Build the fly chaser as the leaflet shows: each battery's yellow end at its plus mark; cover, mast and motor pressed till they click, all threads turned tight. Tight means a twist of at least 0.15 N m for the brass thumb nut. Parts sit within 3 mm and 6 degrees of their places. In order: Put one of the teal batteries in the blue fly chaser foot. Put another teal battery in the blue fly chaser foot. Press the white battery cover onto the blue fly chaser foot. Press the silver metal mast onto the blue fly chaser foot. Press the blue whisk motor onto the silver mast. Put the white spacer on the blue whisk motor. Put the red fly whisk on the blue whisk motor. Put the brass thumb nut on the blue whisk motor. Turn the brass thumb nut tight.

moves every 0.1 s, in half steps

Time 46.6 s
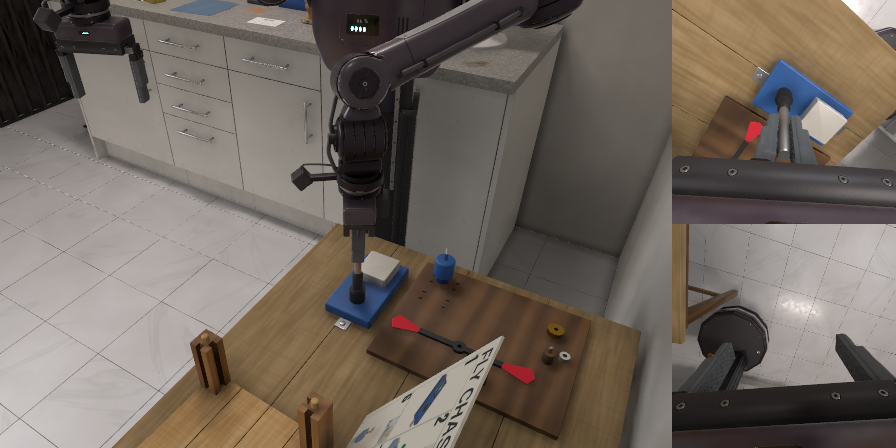C537 R404591464500600500402500519110e413508539 L509640416500600500504500600012e572542445

L502488501500500500540
L502488501500500500540
L502488501500500500540
L502488501500500500540
L504498504500500500532
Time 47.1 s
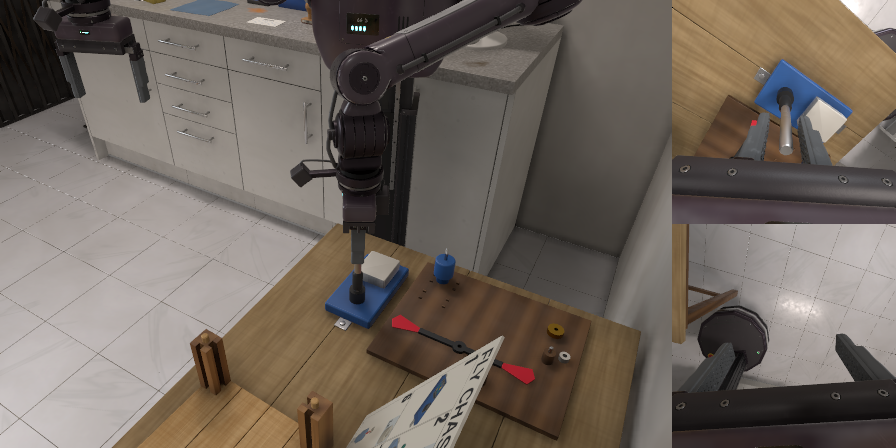C537 R404591464500600500402500519110e413508539 L509638415500600500503500600038e572542445

hold
hold
hold
L503500504
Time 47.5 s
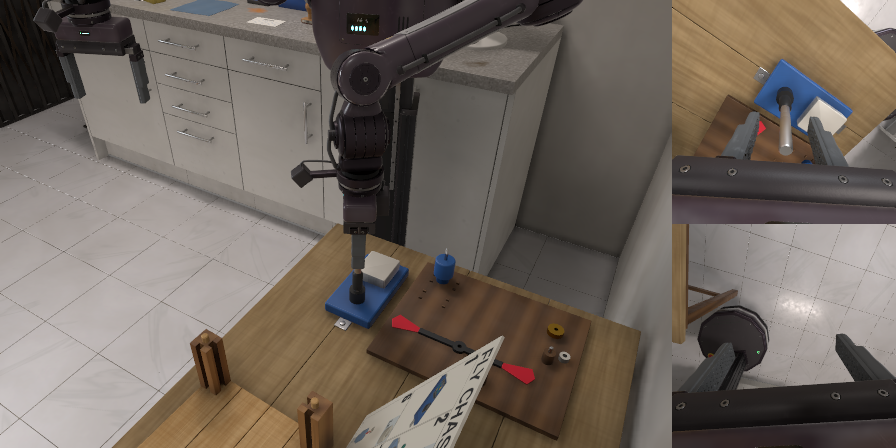C537 R404591464500600500402500519110e413508538 L509639415500600500503500600056e573542445

L503496504
L503478504
L501454503
L502430501
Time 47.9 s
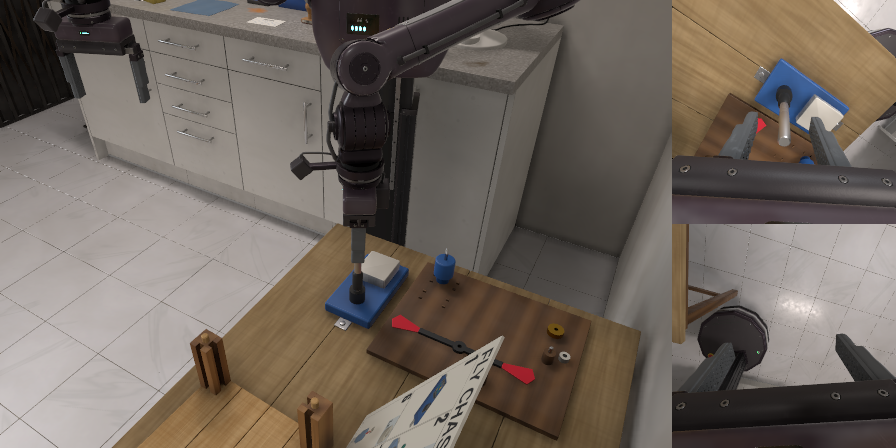C537 R404591464500600500402500519110e413508538 L509634416500600500504500600056e573539445

L508418502e502448514
L530430512e523444516
L556460523e550462511
L577504529
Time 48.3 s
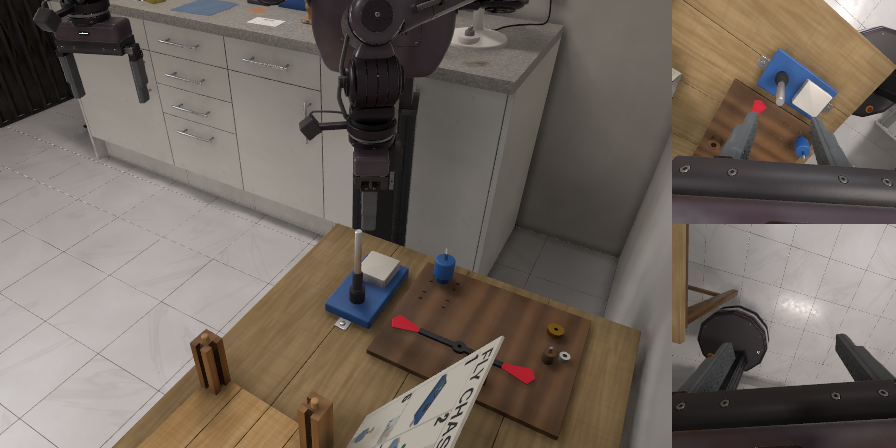C537 R404591464500600500402500519110e413508538 L514620418500600499504501600056e580529448

L588540530
L591558532
L591560533
L590558535
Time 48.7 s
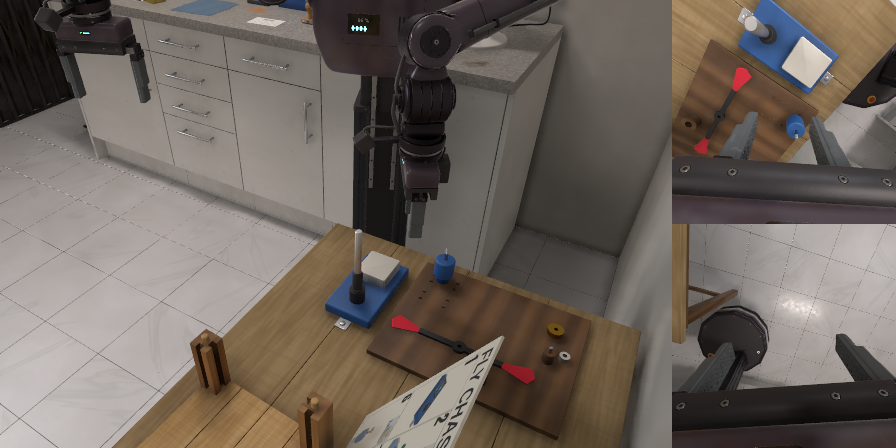C537 R404591464500600500402500519110e413508538 L534631424499600500503500600056e599533449

L585554535
L566540528
L545526518
L522512509
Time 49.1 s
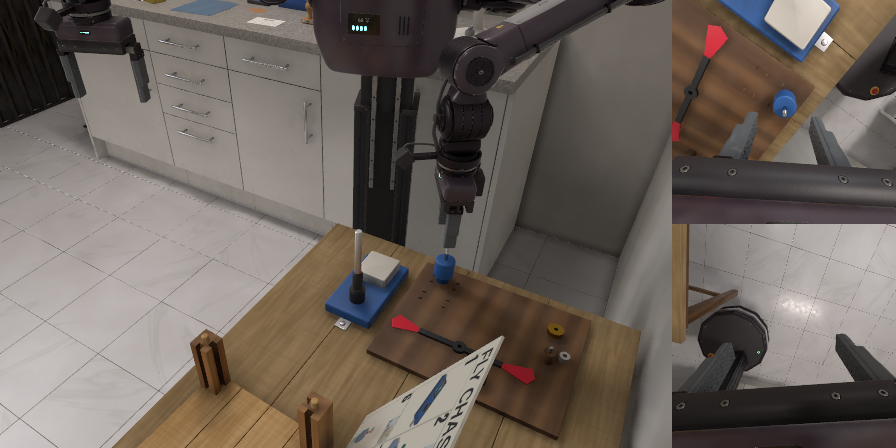C537 R405591464500600500402500519110e413508538 L548640430499600500503500600056e611537452

hold
hold
hold
L504520502
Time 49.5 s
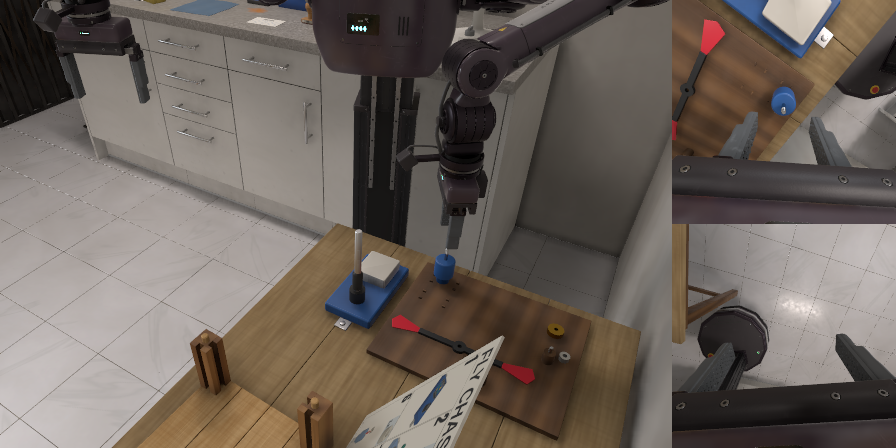C537 R404591464500600500402500519110e413508538 L549641430500600500503500600056e612538452

L504542502
L504550502
L502548501
L502548501
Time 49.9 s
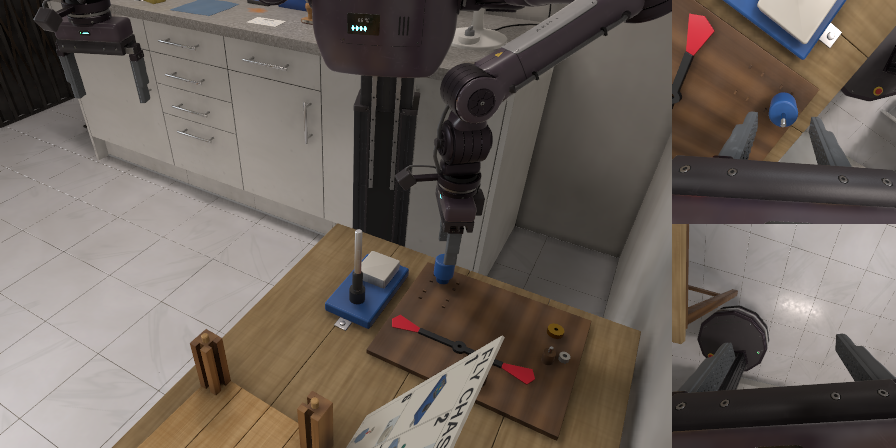C537 R404591464500600500402500519110e413508538 L549651430500600500503500600056e610543450

L501548503500500500500
L504546502
L502540501e496534494
L502522501
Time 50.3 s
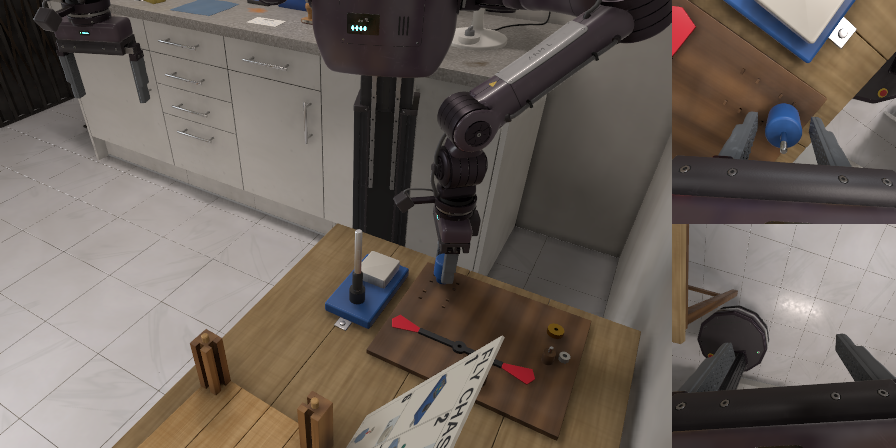C537 R404591464500600500402500519110e413508538 L549661430500600500503500600056e608550448

hold
hold
hold
L502498501500500500460
L502500501500500500460
